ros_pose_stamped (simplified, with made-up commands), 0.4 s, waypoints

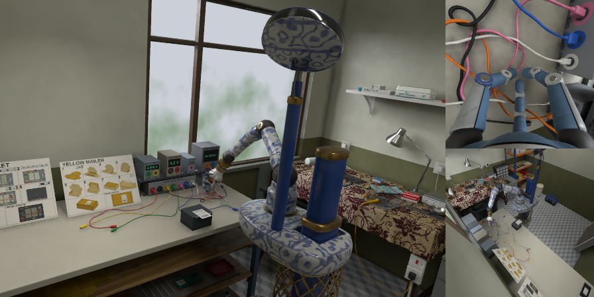R 659 -10 38, 36 29 -89, 88 -41 22, 13, tips 0 -14 146, 12 7 146, -13 8 146. Base. Camera -876 1141 818, 75 -61 -26, -61 -79 9
pose: {position: {x: 0.6590, y: -0.0097, z: 0.0380}, orientation: {x: -0.807, y: -0.540, z: -0.236, w: 0.024}}
gripper: {position: 0.0129}
thumb: {thumb_x: 0.0000, thumb_y: -0.0144, thumb_z: 0.1463}
index: {index_x: 0.0125, index_y: 0.0067, index_z: 0.1463}
middle: {middle_x: -0.0127, middle_y: 0.0075, middle_z: 0.1461}
base: {forward: 0.0000, left: 0.0000, turn_left: 0.000}

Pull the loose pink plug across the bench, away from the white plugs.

pose: {position: {x: 0.6590, y: -0.0097, z: 0.0180}, orientation: {x: -0.808, y: -0.540, z: -0.237, w: 0.023}}
gripper: {position: 0.0132}
thumb: {thumb_x: 0.0000, thumb_y: -0.0137, thumb_z: 0.1465}
index: {index_x: 0.0128, index_y: 0.0068, index_z: 0.1464}
middle: {middle_x: -0.0126, middle_y: 0.0073, middle_z: 0.1470}
base: {forward: 0.0000, left: 0.0001, turn_left: 0.000}
